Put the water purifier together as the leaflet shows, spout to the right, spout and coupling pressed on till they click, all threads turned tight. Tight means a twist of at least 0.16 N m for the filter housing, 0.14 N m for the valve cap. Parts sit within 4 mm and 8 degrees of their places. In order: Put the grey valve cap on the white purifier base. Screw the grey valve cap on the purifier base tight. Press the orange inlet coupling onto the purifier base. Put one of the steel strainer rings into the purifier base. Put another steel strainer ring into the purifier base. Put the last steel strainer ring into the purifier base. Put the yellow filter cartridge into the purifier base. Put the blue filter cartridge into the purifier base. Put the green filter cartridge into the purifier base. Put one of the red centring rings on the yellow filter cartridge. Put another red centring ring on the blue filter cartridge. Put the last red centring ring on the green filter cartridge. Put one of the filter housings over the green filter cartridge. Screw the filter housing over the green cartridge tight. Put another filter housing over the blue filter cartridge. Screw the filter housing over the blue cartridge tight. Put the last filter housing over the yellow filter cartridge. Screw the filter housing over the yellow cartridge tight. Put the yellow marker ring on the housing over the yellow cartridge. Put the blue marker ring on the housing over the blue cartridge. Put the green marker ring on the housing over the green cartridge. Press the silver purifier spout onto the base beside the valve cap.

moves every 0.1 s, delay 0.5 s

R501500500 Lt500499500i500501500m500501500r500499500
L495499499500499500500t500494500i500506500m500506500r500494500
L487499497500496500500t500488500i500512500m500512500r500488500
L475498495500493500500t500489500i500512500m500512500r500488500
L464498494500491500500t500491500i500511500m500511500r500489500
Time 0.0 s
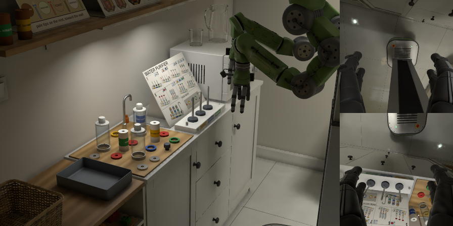C522 R579674773500600500471500404126t518426647i518574647m482574647r482426647e651639768 L578684715500600500529500596126t518574647i518426647m482426647r482574647e632646666

L456497493500488501500t500494500i500511500m500511500r500489500e476495519
L451496491500487501500t500495500i500511500m500511500r500489500
L450496490500487501500t500495500i500511500m500511500r500489500
L450497489500487501500t500493500i500511500m500511500r500489500
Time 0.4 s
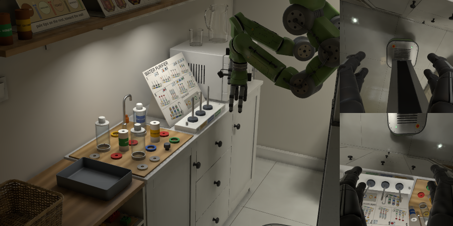C522 R579674773500600500471500404126t518426647i518574647m482574647r482426647e651639768 L570684713501600500522500598107t518562647i518439647m482439647r482561647e629646669

L453496485500486501500t500492500i500511500m500511500r500489500
R501499499 L456495480500485502500t500491500i500512500m500512500r500488500
L463495471500485502500t500491500i500512500m500512500r500488500
L473496462500485501500t500491500i500512500m500512500r500488500
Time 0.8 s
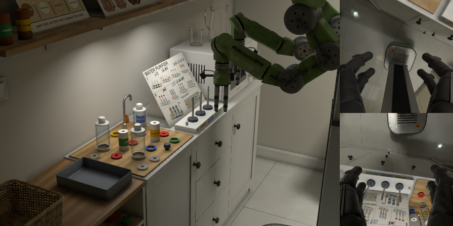C522 R579674773500600500471500404126t518426647i518574647m482574647r482426647e651639768 L551683710501600500506500600089t518555647i518450647m482450647r482550647e616644677

L483496455500485501500t500492500i500512500m500512500r500488500
L490496450499486501500t500489500i500513500m500513500r500487500
L496496451499487501500t500488500i500507500m500507500r500493500
L501497454499487501500t500488500i500506500m500506500r500494500
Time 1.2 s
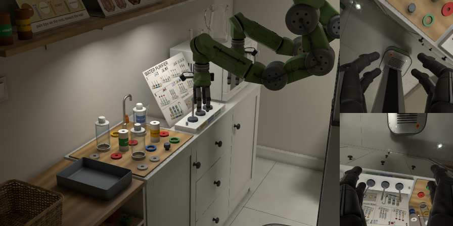C522 R579674773500600500471500404126t518426647i518574647m482574647r482426647e651639768 L532681701501600500484500599065t518545647i518464647m482464647r482536647e603642680

L504497463499490501500t500487500i500504500m500504500r500496500
L505497474499493500500t500494498i500510497m500510497r500490497
L504498486499496500500t500483493i500527488m500527488r500473488
Lt500497499i500503499m500503499r500497499
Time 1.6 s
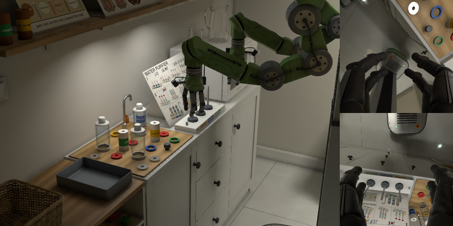C522 R579674773500600500471500404126t518426647i518574647m482574647r482426647e651639768 L527680680500600501464500593038t518532647i518478647m482478647r482522647e600641675

Lt500489497i500511496m500511496r500489496
L501500500500500500500t500505504i500485506m500488505r500512505
Lt500505503
L501499500m500489503
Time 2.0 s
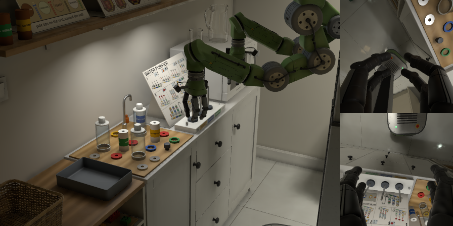C522 R579674773500600500471500404126t518426647i518574647m482574647r482426647e651639768 L529679668500600500453500588012t518518645i518490643m482490643r482510643e602641672

Lm500495501r500505501 B501500497
B503499490
B506497481
B509496471
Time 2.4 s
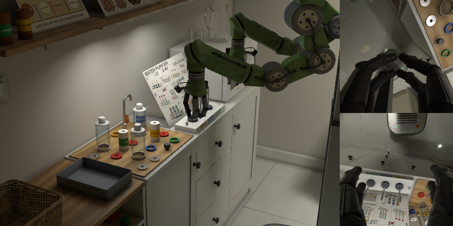C522 R579674773500600500471500404126t518426647i518574647m482574647r482426647e651639768 L529679668500600500453500588016t518517646i518485646m482484646r482516646e602641672

B512494461
B515493452
B518492444
B520491437
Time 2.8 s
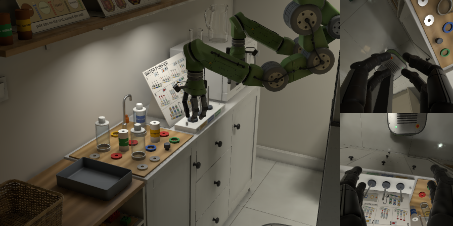C522 R580674775500600500468500405126t518426647i518574647m482574647r482426647e651639769 L527679672500600500456499590021t518518647i518482647m482482647r482518647e600641675

B521490431
B522489427
B524488423
B525487420
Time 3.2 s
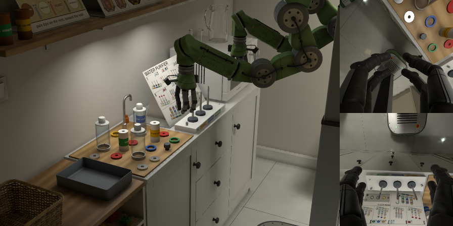C522 R584674791500600500455500411126t518426647i518574647m482574647r482426647e654639774 L517679696500600500468500595021t518518647i518482647m482482647r482518647e590641688

B525487418
B525488418
B525488419
B524488422
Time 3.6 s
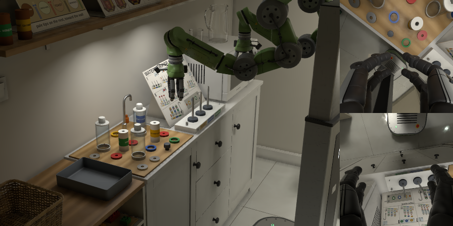C522 R596674815500600500435500424126t518426647i518574647m482574647r482426647e659639781 L508679739500600500493500600021t518519647i518482647m482482647r482518647e578641711

B522489426
B521490430
B520490436
B518491443
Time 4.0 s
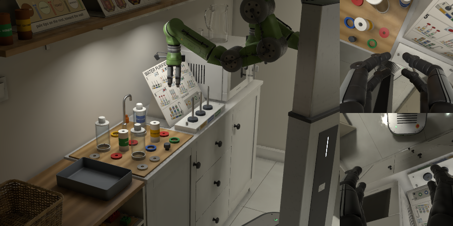C522 R611674834500600500420500440126t518426647i518574647m482574647r482426647e667639787 L509679779500600500514500599021t518519647i518482647m482482647r482518647e571641739

B515493451
B512495460
B510496469
B507497478
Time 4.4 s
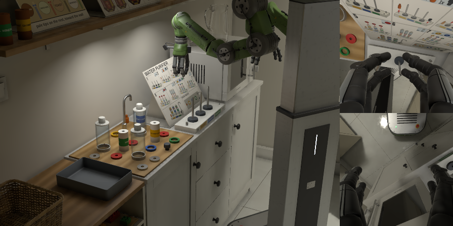C522 R630674848500600500409500458126t518426647i518574647m482574647r482426647e675639791 L518679815500600500535500594021t518519647i518482647m482482647r482518647e570641764

B503498489
hold
hold
hold
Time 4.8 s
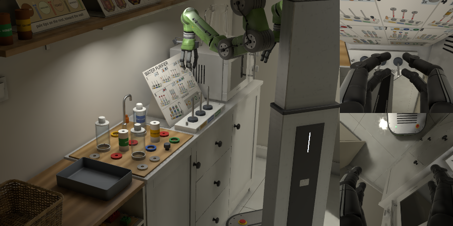C522 R643674854500600500405500470126t518426647i518574647m482574647r482426647e679639792 L528679836500600500546500589021t518519647i518482647m482482647r482518647e573641778

hold
hold
hold
hold
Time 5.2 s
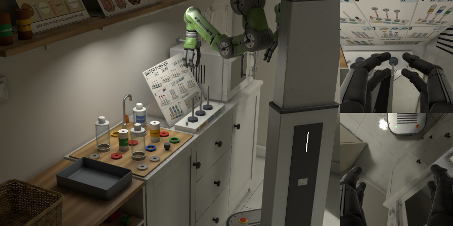C522 R645674855500600500404500472126t518426647i518574647m482574647r482426647e680639792 L529679839500600500548500588021t518519647i518482647m482482647r482518647e573641780

hold
hold
L492500492500497500500
L483501485500494500500e497497496
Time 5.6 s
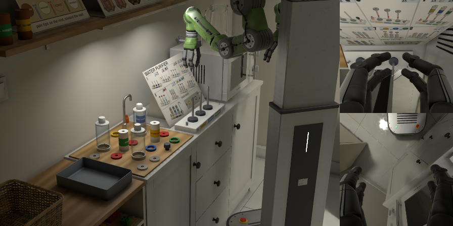C522 R644674855500600500404500472126t518426647i518574647m482574647r482426647e680639793 L529679839500600500548500588021t518519647i518482647m482482647r482519647e573641781

L472501475500490500500e495497493
L465501467500486500500e493499492
L463502460500484500500e492501491
L464502457500484501500e492502490
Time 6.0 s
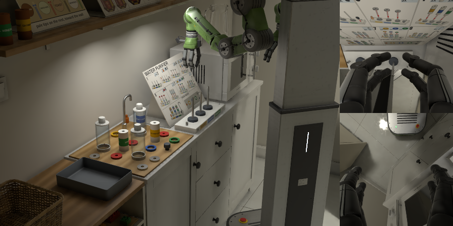C522 R645674855500600500404500472126t518426647i518574647m482574647r482426647e680639793 L527679837500600500545500589021t518519647i518482647m482482647r482519647e573641780

L467502454500483501500e493502490
L470502452499482500500
L474504450499482500500
L478506451499482501500
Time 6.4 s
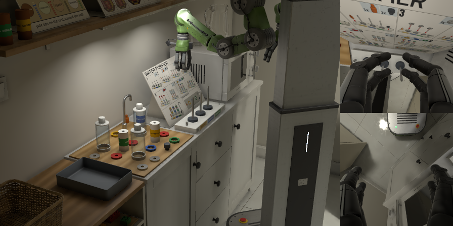C522 R644674855500600500404500472126t518426647i518574647m482574647r482426647e680639793 L514680825501600501529499596021t518519647i518482647m482482647r482519647e570640777

L483508452499481501500
L487510455499480501500
L491511457499480501500
L493512458499481500500
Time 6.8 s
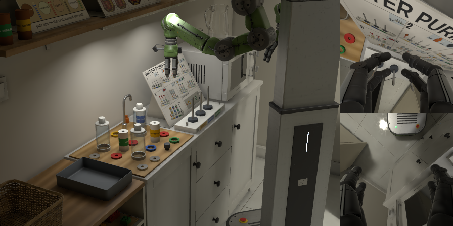C522 R644674855500600500404500472126t518426647i518574647m482574647r482426647e680639793 L501682804501600501503499600021t518519647i518482647m482482647r482519647e567641772

L496513459499481500500
L499514459499481500500
L502516458499481500500
L503517458500481500500
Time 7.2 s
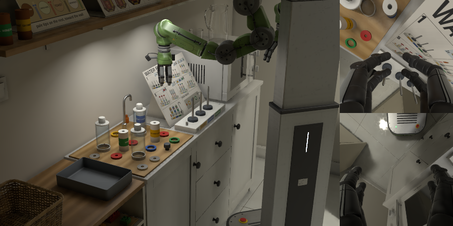C522 R644674855500600500404500472126t518426647i518574647m482574647r482426647e680639793 L495687782500600501471499596021t518519647i518482647m482482647r482519647e567644768

L505517458500481501500
L506517458499480501500
L507518459499480500500
L506519459499481500500
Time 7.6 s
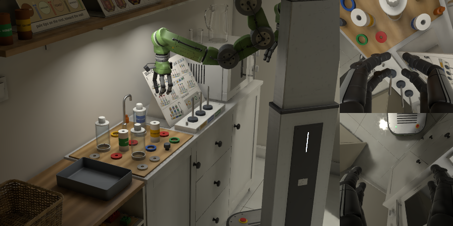C522 R644674855500600500404500472126t518426647i518574647m482574647r482426647e680639793 L494693767501600500448500585021t518519647i518482647m482482647r482519647e569648764

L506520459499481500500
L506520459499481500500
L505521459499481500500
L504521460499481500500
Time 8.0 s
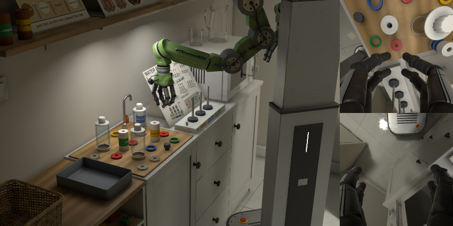C522 R644674855500600500404500472126t518426647i518574647m482574647r482426647e680639793 L497701749500600501425499566021t518519647i518482647m482482647r482519647e571653761

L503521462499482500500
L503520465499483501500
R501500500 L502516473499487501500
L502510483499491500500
